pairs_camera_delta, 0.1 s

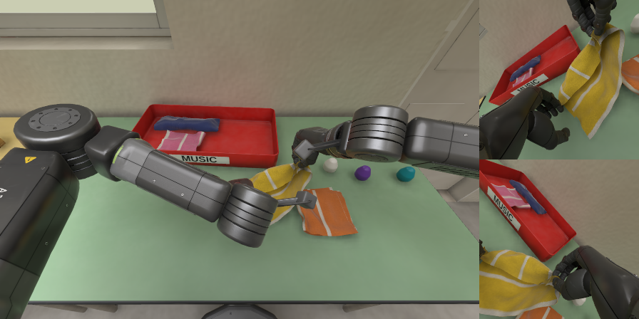R 158 9 503, -2 62 78, -26 -76 60, 0, tips 15 44 122, 21 57 125, 4 56 124, -12 53 122, -28 55 109. L 14 128 491, 3 67 74, 16 73 -66, 31, tips 15 -24 124, 21 -70 125, 4 -70 125, -12 -71 122, -27 -73 109. Base. Head 0 40. Camera 514, 0 -68 -74

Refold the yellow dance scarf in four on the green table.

R: position x=+0 y=+0 z=+0 thumb thumb_x=+1 thumb_y=+8 thumb_z=-3 index index_x=+0 index_y=-6 index_z=-2 middle middle_x=+0 middle_y=-2 middle_z=-1 ring ring_x=+0 ring_y=+0 ring_z=+0 little little_x=+0 little_y=+0 little_z=+0 | L: position x=+25 y=+14 z=+13 rotation rx=+0.4 ry=-2.5 rz=-3.9 grip=+1 thumb thumb_x=+0 thumb_y=+1 thumb_z=+0 index index_x=+0 index_y=+0 index_z=+0 middle middle_x=+0 middle_y=+0 middle_z=+0 ring ring_x=+0 ring_y=+0 ring_z=+0 little little_x=+0 little_y=-1 little_z=+0 | base forward=+0 left=+0 turn_left=+0.0
